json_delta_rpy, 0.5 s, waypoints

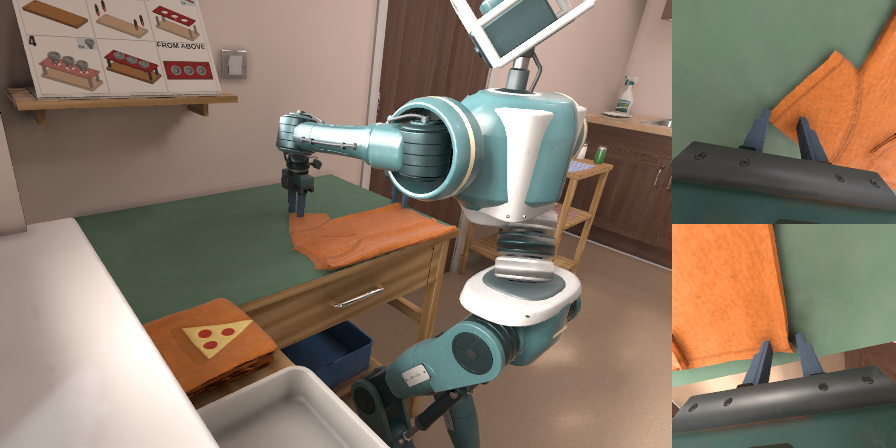R 475 -229 21, 0 0 -100, 100 -3 0, 34. L 587 112 22, 0 1 -100, -100 4 0, 38. Base. Camera -424 836 516, 69 -61 -39, -64 -77 7

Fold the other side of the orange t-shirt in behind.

{"right": {"position": {"x": -0.8, "y": -0.6, "z": -4.4}, "rotation": {"roll": -0.2, "pitch": -0.8, "yaw": 0.1}}, "left": {"position": {"x": -0.4, "y": 0.0, "z": -5.0}, "rotation": {"roll": -0.1, "pitch": -0.9, "yaw": 0.0}}, "base": {"forward": 0.1, "left": 0.0, "turn_left": 0.0}}
